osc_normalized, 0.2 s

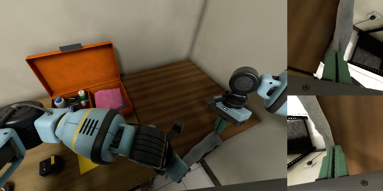R 392 -316 850, -28 9 -95, 92 31 -24, 2. L 288 -131 850, -1 -50 -87, -85 -45 27, 2. Base. Head -6 49. Camera 192 -8 1308, 66 -7 -75, -10 -100 0

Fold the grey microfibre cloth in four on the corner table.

[0.131, 0.068, -0.026, 0.009, -0.041, 0.075, 0.94, 0.105, 0.061, -0.025, 0.066, -0.055, 0.038, 0.94, 0.000, 0.000, 0.000, 0.000, 0.000]
